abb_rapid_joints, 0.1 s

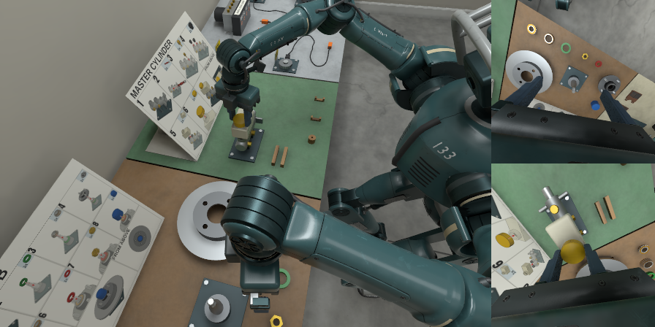R joints 121 18 -119 63 -56 88 158, 563 -143 967, 0 0 -100, -85 52 0, 42. L joints 139 34 -124 61 -54 107 -160, 507 306 1110, 0 0 -100, 0 100 0, 110. Torso joints 253. Base. Camera 501 428 1593, 6 -55 -83, -100 -2 -6
T_ROB_R: MoveAbsJ [120.7,18.4,-119.1,63.0,-55.8,88.4,157.8], vmax, fine, tool0;
T_ROB_R: g_MoveTo 41.7;
T_ROB_L: MoveAbsJ [138.8,33.7,-124.2,60.5,-54.4,106.6,-160.0], vmax, fine, tool0;
T_ROB_L: g_MoveTo 110.0;
Set_torso [252.5];
Set_base [0.0,0.0,0.0];

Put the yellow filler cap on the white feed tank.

T_ROB_R: MoveAbsJ [119.9,18.7,-117.5,63.2,-57.6,89.1,146.5], vmax, fine, tool0;
T_ROB_R: g_MoveTo 56.7;
